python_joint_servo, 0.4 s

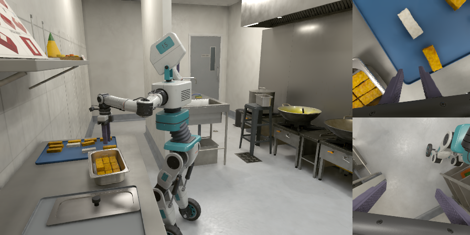R joints 153 -17 89 90 28 105 97, 233 -452 423, 0 0 -100, 0 100 0, 128. L joints 92 113 -86 123 -88 95 31, 242 504 84, 0 1 -100, 36 -93 -1, 41. Torso joints 352. Base. Camera -719 1566 555, 41 -88 -23, -91 -42 -1
right.servo_j([2.669, -0.295, 1.561, 1.572, 0.489, 1.836, 1.699])
right.gripper.move(0.128)
left.servo_j([1.599, 1.980, -1.498, 2.150, -1.534, 1.663, 0.536])
left.gripper.move(0.041)
torso.move(0.352)
base.move(0.000, 0.000, 0.000)

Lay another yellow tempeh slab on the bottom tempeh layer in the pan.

left.servo_j([1.565, 1.822, -1.484, 2.211, -1.523, 1.637, 1.025])
